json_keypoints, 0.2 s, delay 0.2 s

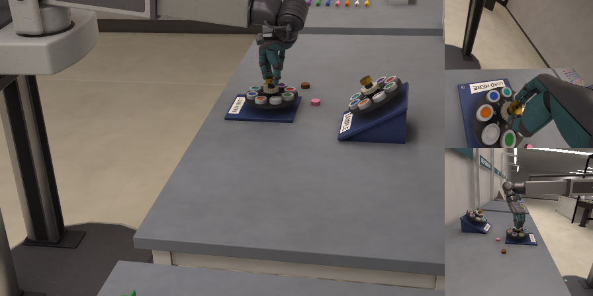R 669 18 94, 0 0 -100, -56 83 0, 35, tips 16 22 122, 21 72 123, 4 73 122, -12 73 120, -28 75 107. Base. Camera 969 -1817 831, -21 87 -45, 98 20 -7
{"arm": {"points": [668.4, 18.2, 214.3, 683.9, -4.6, 94.3, 653.2, 41.2, 94.3], "thumb": [15.6, 22.4, 121.7], "index": [20.6, 72.0, 122.7], "middle": [4.2, 73.0, 122.5], "ring": [-12.4, 72.8, 119.8], "little": [-27.8, 74.9, 107.3]}, "base": [0.0, 0.0, 0.000]}

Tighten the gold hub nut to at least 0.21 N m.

{"arm": {"points": [667.9, 17.2, 214.5, 681.6, -3.8, 94.5, 653.6, 38.1, 94.6], "thumb": [14.6, 25.9, 121.7], "index": [20.6, 70.0, 122.7], "middle": [4.2, 70.1, 122.5], "ring": [-12.5, 67.8, 119.8], "little": [-27.8, 66.8, 107.3]}, "base": [0.0, 0.1, 0.000]}
